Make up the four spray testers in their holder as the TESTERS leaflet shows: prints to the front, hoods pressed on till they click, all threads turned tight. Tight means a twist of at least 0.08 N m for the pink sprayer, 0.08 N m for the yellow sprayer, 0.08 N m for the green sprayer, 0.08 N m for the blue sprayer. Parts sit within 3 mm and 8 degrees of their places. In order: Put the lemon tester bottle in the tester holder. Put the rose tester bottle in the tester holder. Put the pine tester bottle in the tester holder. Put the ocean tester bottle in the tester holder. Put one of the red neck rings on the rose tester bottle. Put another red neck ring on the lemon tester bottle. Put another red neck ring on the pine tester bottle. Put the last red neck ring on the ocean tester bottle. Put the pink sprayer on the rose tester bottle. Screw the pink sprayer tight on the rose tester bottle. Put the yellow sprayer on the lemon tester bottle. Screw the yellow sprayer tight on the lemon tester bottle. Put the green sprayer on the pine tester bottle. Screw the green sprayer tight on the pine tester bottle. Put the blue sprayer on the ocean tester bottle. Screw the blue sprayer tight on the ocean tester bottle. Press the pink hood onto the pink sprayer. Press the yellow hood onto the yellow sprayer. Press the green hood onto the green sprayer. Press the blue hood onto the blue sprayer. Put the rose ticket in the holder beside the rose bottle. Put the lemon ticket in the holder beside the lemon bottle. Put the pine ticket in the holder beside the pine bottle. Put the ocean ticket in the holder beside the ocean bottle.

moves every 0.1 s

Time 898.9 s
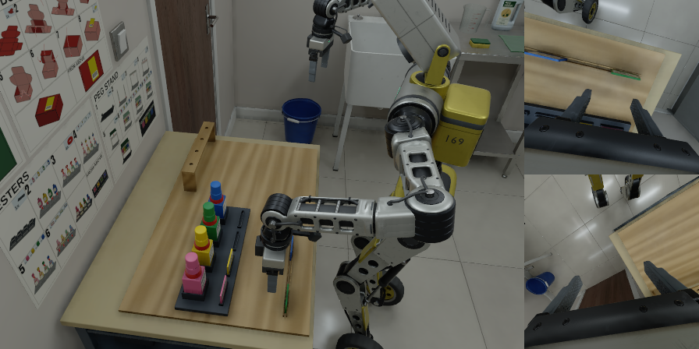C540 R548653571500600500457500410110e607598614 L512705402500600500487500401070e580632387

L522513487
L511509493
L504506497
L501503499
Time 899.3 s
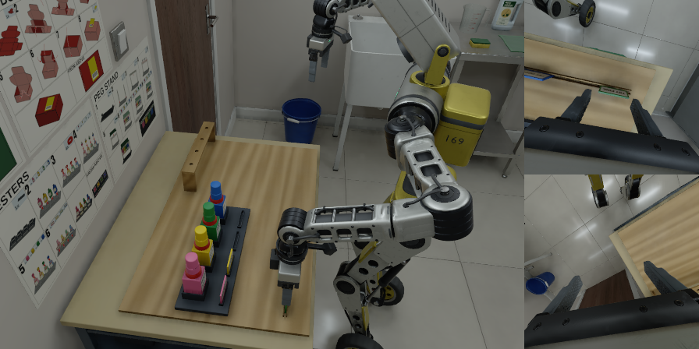C540 R548653571500600500457500410110e607597614 L518709398500600500487500401070e585630386

hold
hold
L500509498
L501518496
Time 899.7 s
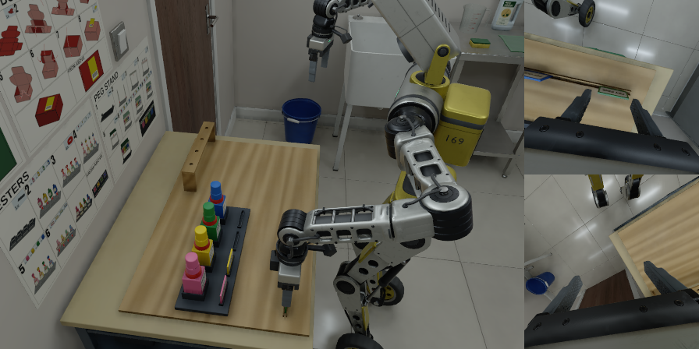C540 R548653572500600500457500410110e607597614 L518711398500600500487500401070e585630386

L501519497
L500515499
L500508500
hold
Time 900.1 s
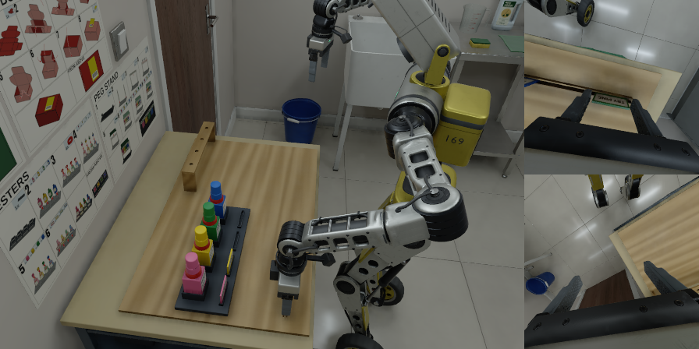C540 R548653571500600500457500410110e607597614 L519717397500600500487500401070e583631387

hold
L500500500500500500484
hold
L500500500500500500491
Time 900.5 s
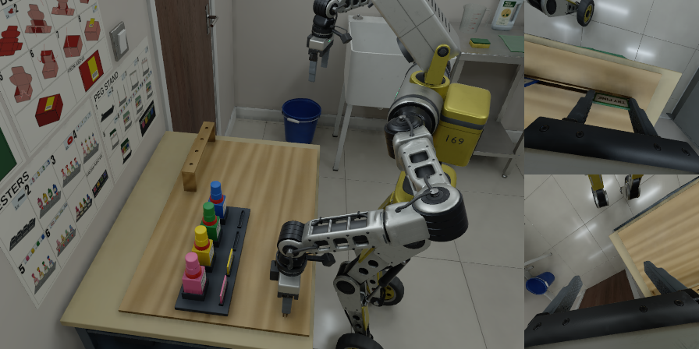C540 R548653571500600500457500410110e607597614 L519717397500600500487500401059e583631387

L500500500500500500490
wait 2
L498486502
L494472507
L482473523
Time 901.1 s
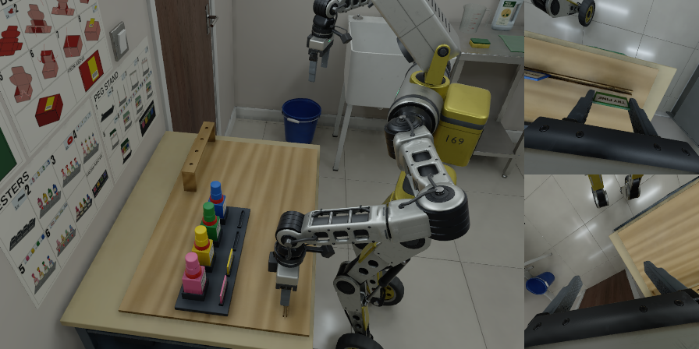C540 R549653571500600500457500410110e607597614 L517710399500600500488500401059e584630386

L470481538
L463487547e459516504
L462490548
L462492548
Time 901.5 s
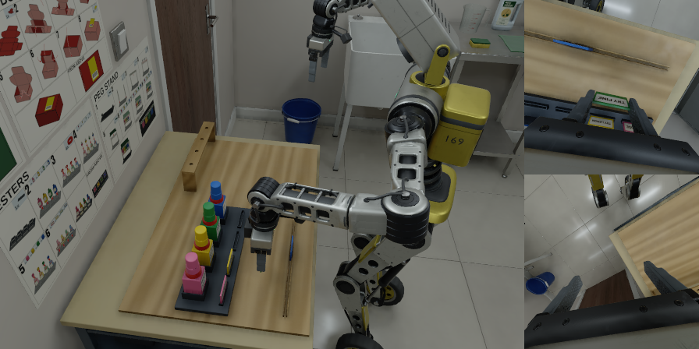C540 R548653571500600500457500410110e607598614 L502704420500600500487500401059e568636389

L463495548
L464501546
L467506542
L476512530
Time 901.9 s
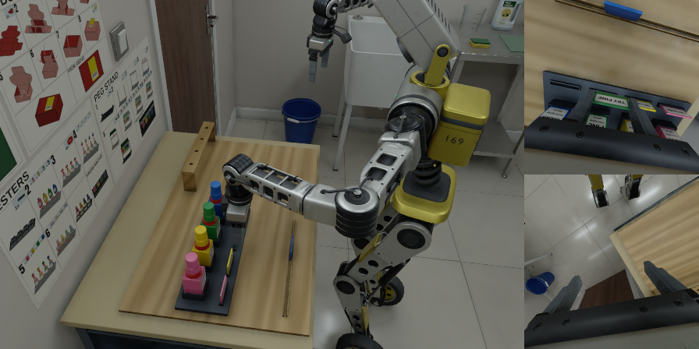C540 R548653571500600500457500410110e607598614 L487705440501600500487500401059e548642398

L486515517
L495513507
L499508502
L500504500
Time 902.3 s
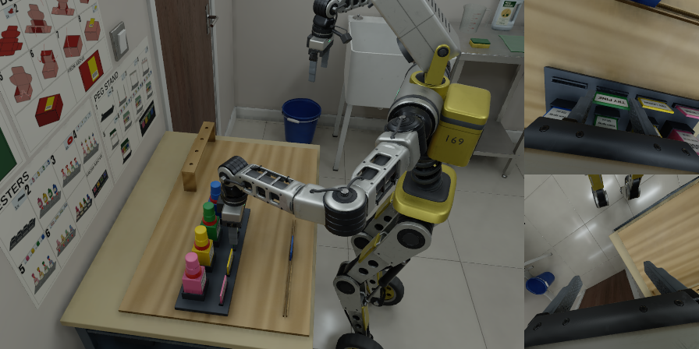C540 R548653571500600500457500410110e607598614 L485710443500600500487500401059e543645401

hold
hold
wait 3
L501502499
L501504499
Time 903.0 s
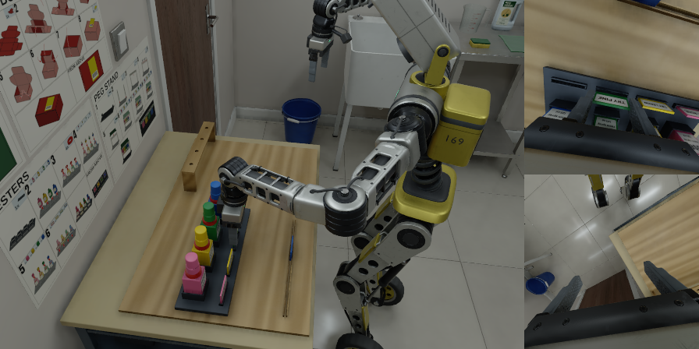C540 R548653571500600500457500410110e607598614 L485710443500600500487500401059e544645401

L501505499
L500505500
L500504500
L500504500
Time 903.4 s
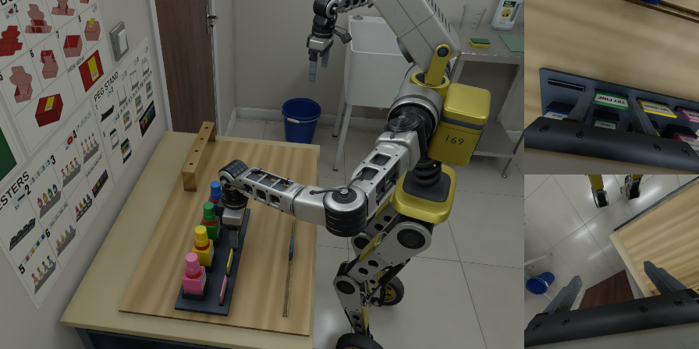C540 R548653571500600500457500410110e607598614 L485712442500600500487500401059e544645401

L500504500
L500503500
L500502500
hold
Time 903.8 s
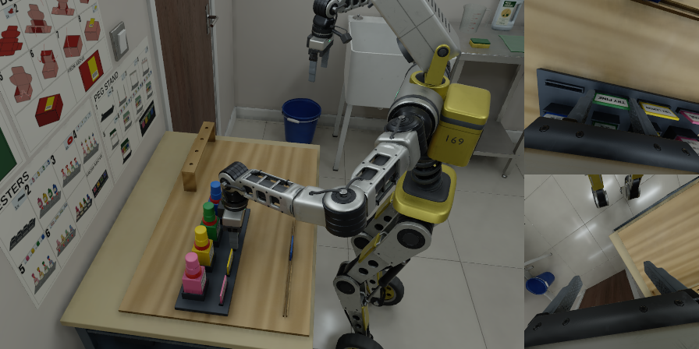C540 R548653571500600500457500410110e607598614 L485714442500600500487500401059e543646401

hold
L500500500500501500511
hold
hold
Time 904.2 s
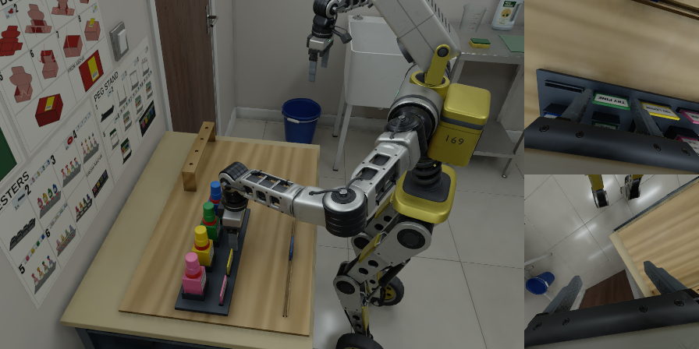C540 R548653571500600500457500410110e607598614 L485714442500600500487500401070e543646401

hold
L500497500
L500486500
L504475500
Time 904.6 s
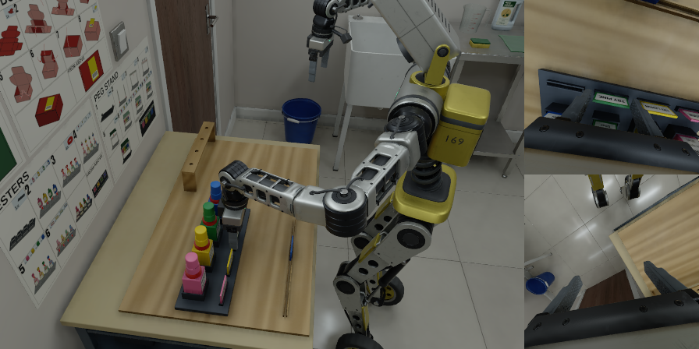C540 R548653571500600500457500410110e607598614 L485711442500600500486500401070e544645401

L521475498
L540482496
L552492494
L555501494
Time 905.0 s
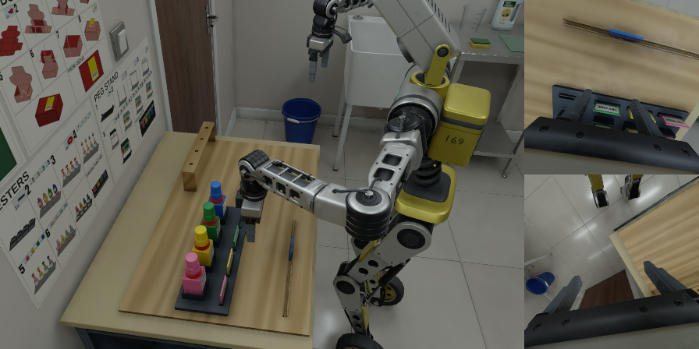C540 R548653571500600500457500410110e607598614 L500703440499600500486500401070e555640394

L554507495e539488485
L549510496
L536510497500499500500
L523509497
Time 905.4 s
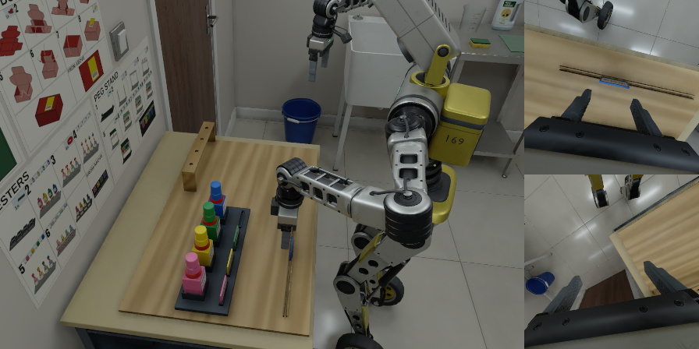C540 R549653571500600500457500410110e607597614 L520707438499600500487500401070e570635388

L511507498
L504505500
L501503500
hold
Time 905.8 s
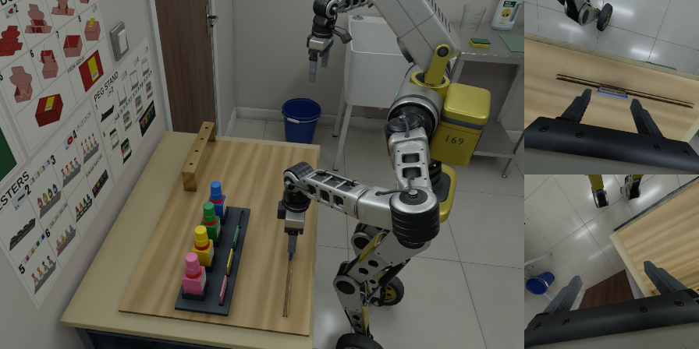C540 R548653571500600500457500410110e607597614 L523709437500600500487500401070e572634388

hold
hold
L500509499
L500518498
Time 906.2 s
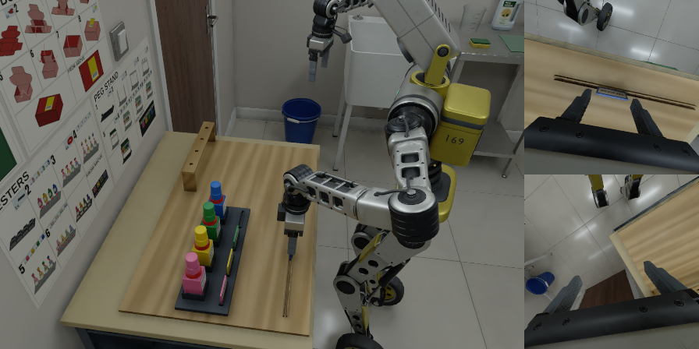C540 R548653571500600500457500410110e607597614 L523712437500600500487500401070e572634388

L501520499
L500515500
L500508500
hold
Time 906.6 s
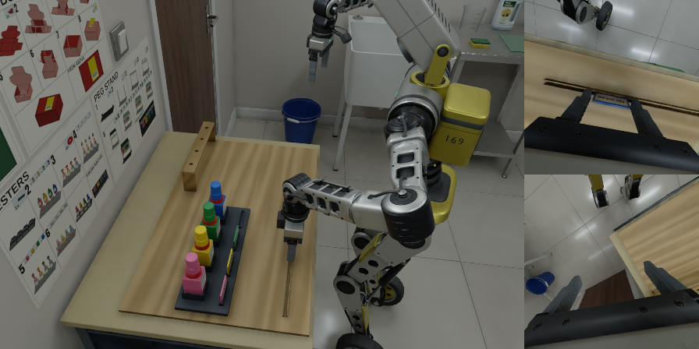C540 R548653571500600500457500410110e607597614 L523717437500600500487500401070e569634389

hold
L500500500500501500484
hold
hold
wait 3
